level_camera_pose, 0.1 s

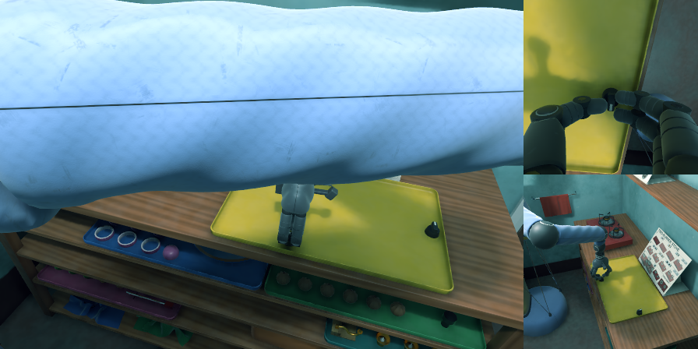R 104 643 597, -1 100 0, -21 -1 -98, 10, tips 0 -17 159, 15 16 160, -15 16 160. Base. Camera 677, 3 61 79, 100 -5 0
R526661399499600500479499402010t500500500i500500500m500500500 B500500500

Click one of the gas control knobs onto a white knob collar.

R526661399499600500479499402003t500504500i500495500m500495500
